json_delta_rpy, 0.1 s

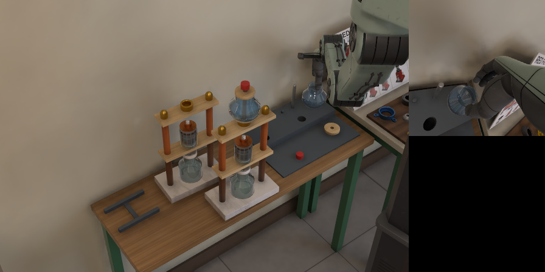R 548 -515 162, 0 1 -100, 61 -79 -1, 62, tips 20 16 149, 30 97 150, 8 97 150, -14 48 79. Base. Camera -410 994 1509, 53 -51 -68, -71 -71 -2

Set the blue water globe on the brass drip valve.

{"arm": {"position": {"x": 0.3, "y": 0.7, "z": -0.4}, "rotation": {"roll": 0.0, "pitch": -0.4, "yaw": -0.4}}}
